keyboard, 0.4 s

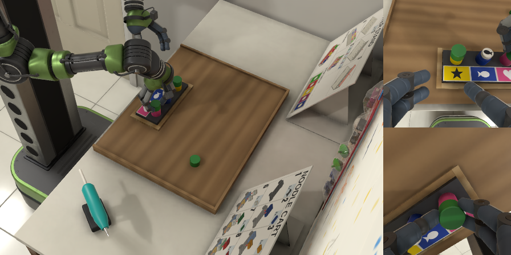R -69 1119 937, -7 100 -2, -86 -7 -51, 20, tips 0 -15 142, 12 21 147, -12 22 147. L -72 1067 1110, 53 77 -36, -56 0 -83, 42, tips 0 30 146, 12 -29 147, -12 -29 147. Base. Camera 1201, 3 80 60, 100 -3 0

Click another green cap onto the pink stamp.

R> f5 z7 thumb 0 -27 12 index 0 27 9 middle 0 27 9 L> x1
